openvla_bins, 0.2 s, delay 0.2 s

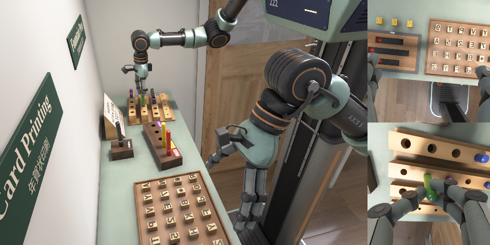R -189 -140 1090, -7 78 62, -41 -59 69, 3, tips 0 -11 144, 12 9 146, -12 9 146. L 79 126 448, -36 83 43, -30 -54 79, 126, tips 0 75 145, 12 -74 147, -12 -74 147. Base. Camera 625, 0 -83 -56

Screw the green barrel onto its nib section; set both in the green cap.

129 127 129 128 58 80 0 128 128 128 128 128 128 128 128 128 128 128 128 128 128 128 255 128 128 128 128 128 128 128 128 128 128 128 128
